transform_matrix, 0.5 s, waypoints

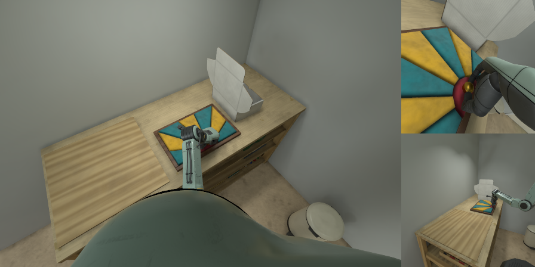R 594 -196 35, 0 0 -100, 43 -90 0, 13, tips 18 34 129, 23 78 130, 8 54 76, -13 52 68. Base. Camera 100 -19 872, 56 -15 -82, -27 -96 0
matrix: 0.901 0.434 0.002 0.594 0.434 -0.901 -0.004 -0.196 0.000 0.005 -1.000 0.035; gripper: 0.013; thumb: 0.018 0.034 0.129; index: 0.023 0.078 0.130; middle: 0.008 0.054 0.076; ring: -0.013 0.052 0.068
base: 0.000 0.000 0.000

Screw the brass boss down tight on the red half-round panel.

matrix: 0.856 0.517 -0.004 0.594 0.517 -0.856 -0.004 -0.196 -0.006 0.001 -1.000 0.043; gripper: 0.016; thumb: 0.018 0.031 0.128; index: 0.022 0.080 0.130; ring: -0.013 0.052 0.067
